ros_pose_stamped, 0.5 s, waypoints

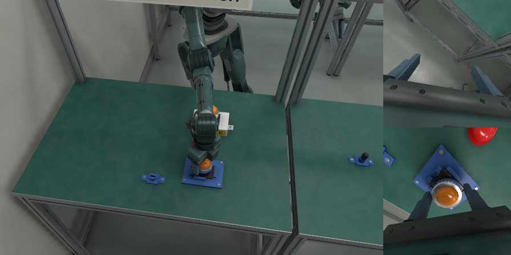R 526 -571 59, -1 -1 -100, -13 99 -1, 69. L 448 237 149, 49 -18 -85, -35 -94 0, 110. Base. Camera 928 -959 943, -48 40 -78, 65 76 -1
right_pose: {position: {x: 0.5256, y: -0.5710, z: 0.0595}, orientation: {x: 0.065, y: -0.998, z: 0.003, w: 0.005}}
right_gripper: {position: 0.0687}
left_pose: {position: {x: 0.4484, y: 0.2371, z: 0.1495}, orientation: {x: 0.948, y: -0.169, z: 0.266, w: 0.049}}
left_gripper: {position: 0.1100}
base: {forward: 0.0000, left: 0.0000, turn_left: 0.000}

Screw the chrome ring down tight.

right_pose: {position: {x: 0.5262, y: -0.5709, z: 0.0594}, orientation: {x: 0.574, y: -0.819, z: -0.002, w: 0.007}}
